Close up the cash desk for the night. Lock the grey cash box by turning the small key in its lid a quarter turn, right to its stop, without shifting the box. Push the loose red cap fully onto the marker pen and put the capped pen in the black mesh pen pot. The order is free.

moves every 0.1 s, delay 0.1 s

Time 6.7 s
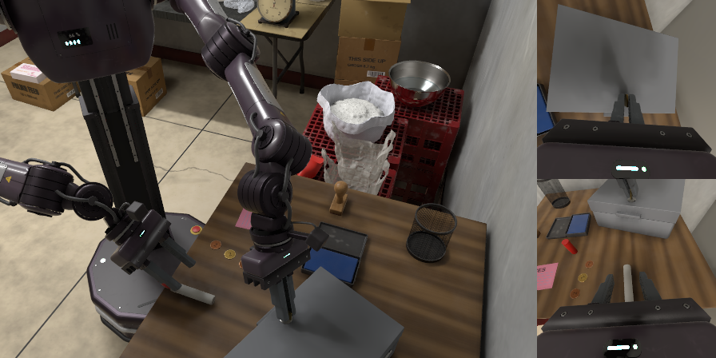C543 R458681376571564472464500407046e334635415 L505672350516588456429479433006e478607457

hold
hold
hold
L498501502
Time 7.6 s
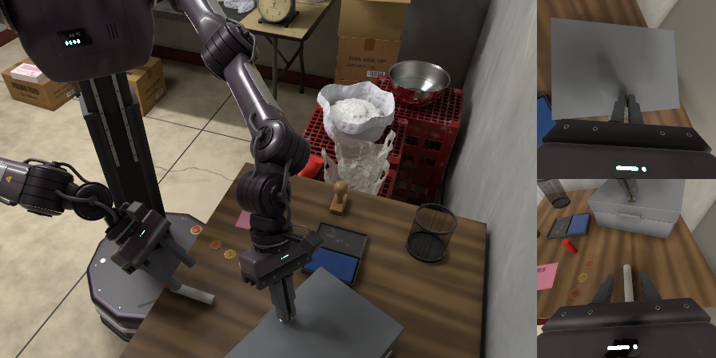C543 R458681376571564472464500407046e334635415 L505672350517589457423484438006e478607456

hold
L499499503499501501506
L499499504500500500500
hold
hold
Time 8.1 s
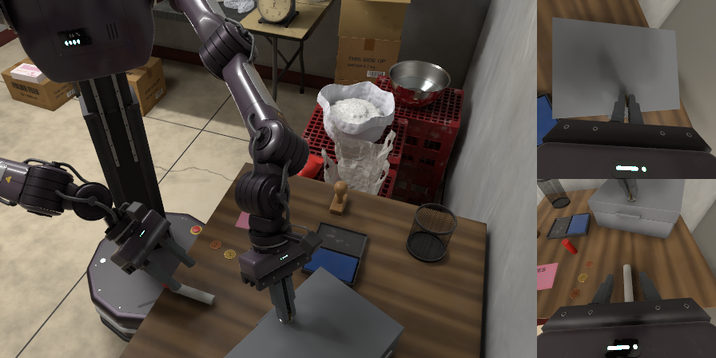C543 R458681376571564472464500407046e334635415 L505672350518589458424486437006e477606456

hold
L499499504499501500522
hold
hold
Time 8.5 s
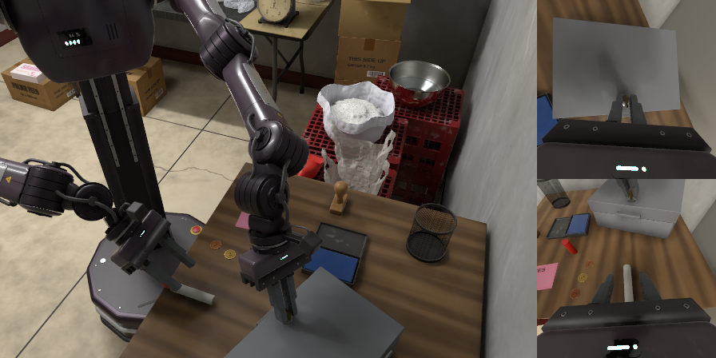C543 R458681376571564472464500407046e334635415 L505672350518589458424486437019e478607456

hold
L499495504499500501522
L499486511497499503500
L499479519496497503500e528510518
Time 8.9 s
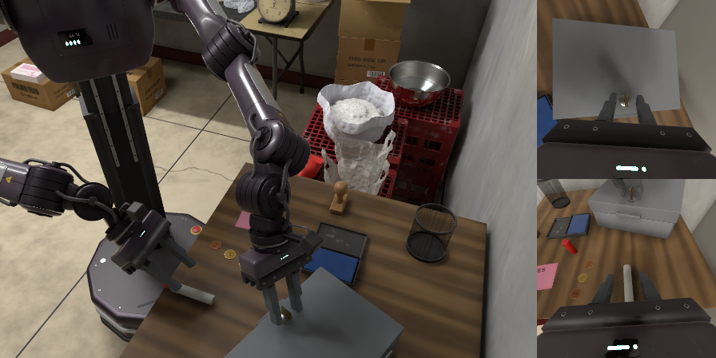C543 R458681376571564472464500407046e334635415 L505671350517589457423485438041e478607457

L507479526496497499500e531512523
L515481530496500495500
L520484534495503493500
L521485539494505491500
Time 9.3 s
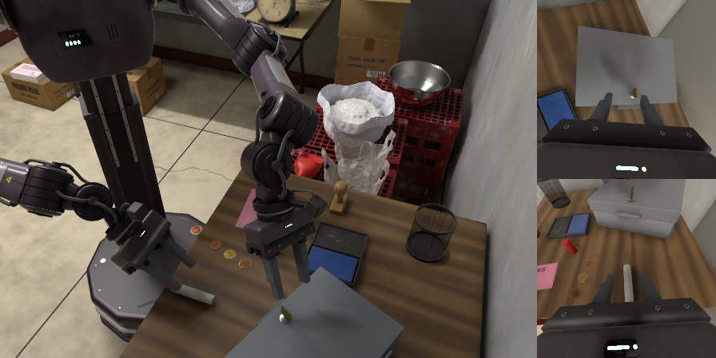C543 R458681376571564472464500407046e334635415 L508663360520585452425482437050e494614469

L519487545494506489500
L513490551493506488500
L505495555492507487500
L495503555493507487500
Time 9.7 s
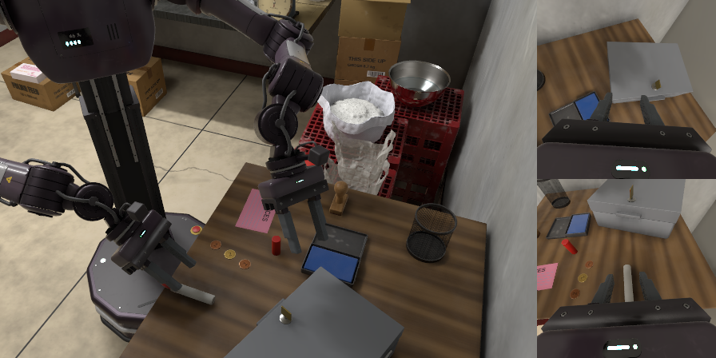C543 R458681376571564472464500407046e334635415 L515658376528578443418488444050e509620493

L484512553494506489500
L475519547495505491500
L470524540497504493500
L470528530498504495500
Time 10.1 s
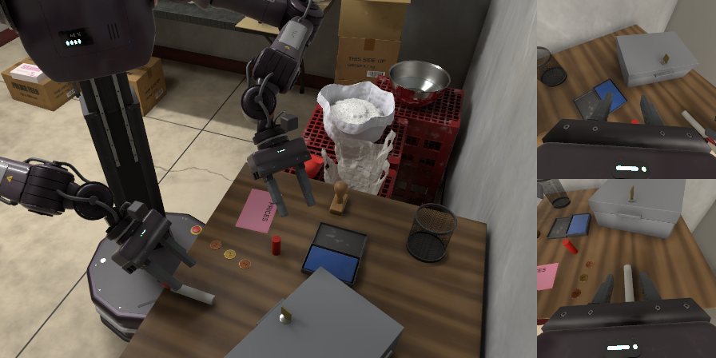C543 R458681376571564472464500407046e334635415 L510662402535564432412499453050e516618521

L473530522499503498500
L479529513500502501500
L485528504501501503500
L491521500502501503500
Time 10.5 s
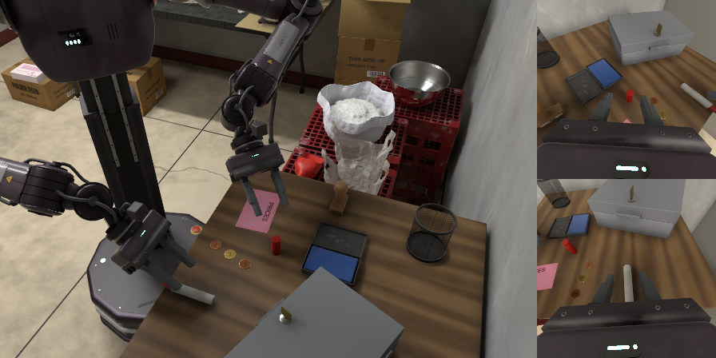C543 R458681376571564472464500407046e334635415 L498675412534562430410502457050e516618529

hold
hold
hold
L499499501
